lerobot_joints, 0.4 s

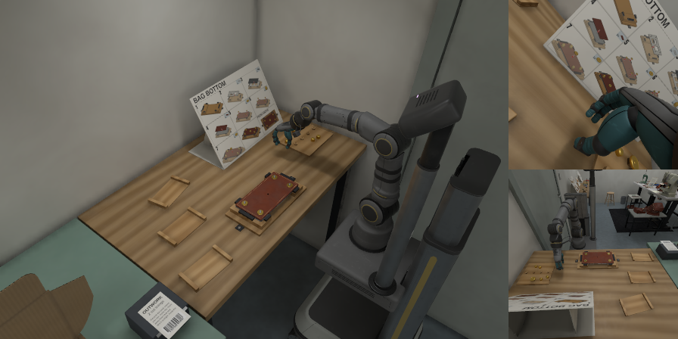R joints 12 -3 3 106 9 41 -14, 491 -40 81, 0 0 -100, 100 0 0, 33, tips 13 16 105, 20 61 105, 6 61 106. Torso joints 342. Base. Camera -179 1008 1006, 46 -60 -65, -79 -62 1
{"j1.pos": 12.0, "j2.pos": -3.0, "j3.pos": 2.5, "j4.pos": 106.1, "j5.pos": 9.0, "j6.pos": 40.9, "j7.pos": -14.4, "grip.pos": 41, "thumb_x.pos": 12.6, "thumb_y.pos": 15.6, "thumb_z.pos": 104.7, "index_x.pos": 19.6, "index_y.pos": 61.1, "index_z.pos": 105.4, "middle_x.pos": 5.5, "middle_y.pos": 61.4, "middle_z.pos": 105.5, "t1.pos": 342.4, "forward.pos": 0.0, "left.pos": 0.0, "turn_left.pos": 0.0}

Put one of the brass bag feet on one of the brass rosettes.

{"j1.pos": 16.5, "j2.pos": 9.5, "j3.pos": -2.4, "j4.pos": 96.5, "j5.pos": 8.7, "j6.pos": 37.6, "j7.pos": -13.9, "grip.pos": 29, "thumb_x.pos": 13.6, "thumb_y.pos": 23.9, "thumb_z.pos": 103.3, "index_x.pos": 19.6, "index_y.pos": 57.2, "index_z.pos": 104.9, "middle_x.pos": 5.5, "middle_y.pos": 56.9, "middle_z.pos": 104.0, "t1.pos": 342.4, "forward.pos": 0.0, "left.pos": 0.0, "turn_left.pos": 0.0}
